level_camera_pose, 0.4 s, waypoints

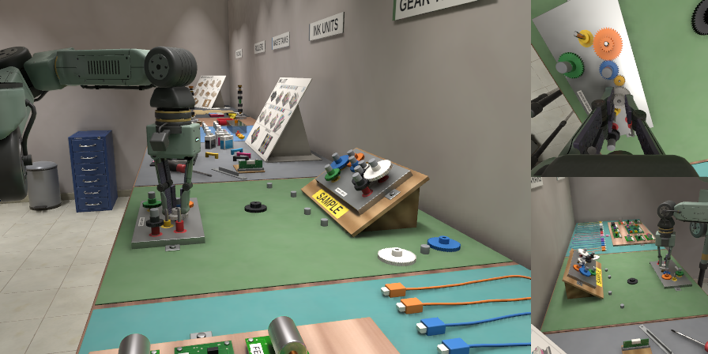R -166 234 771, -1 100 -1, 99 1 -14, 17. Base. Camera 1102, 0 23 97, 100 0 0
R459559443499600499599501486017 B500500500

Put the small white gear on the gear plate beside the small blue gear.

R459560443499600499599501486000
